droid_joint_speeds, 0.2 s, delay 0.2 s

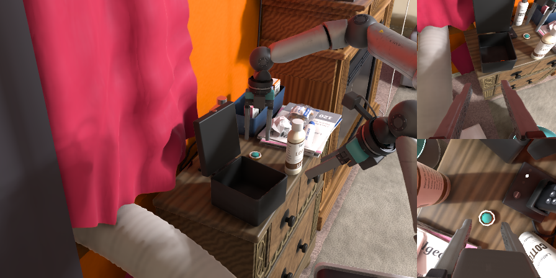R joints -38 106 15 74 118 -69 -82, 356 -508 76, 6 13 -99, 92 -38 1, 48. L joints 61 10 -39 118 -120 101 21, 387 -100 245, 32 -60 -73, -86 -51 4, 48. Torso joints 68. Camera 817 593 798, -23 -82 -53, -96 28 -1

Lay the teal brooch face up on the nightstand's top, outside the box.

[0.69, -0.06, -0.11, 0.20, -0.17, -0.49, 0.23, 0.39, 0.00, 0.00, 0.00, 0.00, 0.00, 0.00, 0.00, 0.40, 0.000]
